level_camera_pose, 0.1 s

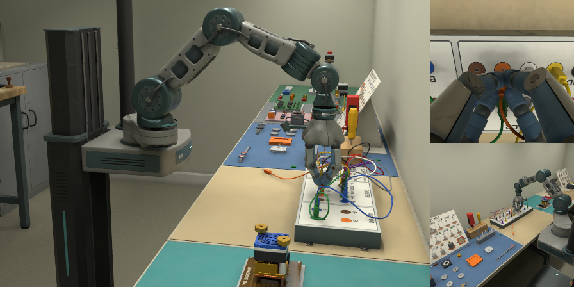R 279 436 1367, 1 100 0, 84 0 55, 5, tips 0 -7 160, 11 0 160, 0 17 157, -18 0 157. Base. Camera 525, 0 24 97, 100 -1 0
R570609592501600500584500555005t500500500i500500500m500500500r500500500 B500500500

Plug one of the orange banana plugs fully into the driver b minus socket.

R569611592500600500584500555000t500511495i486500493m500493497r507500497
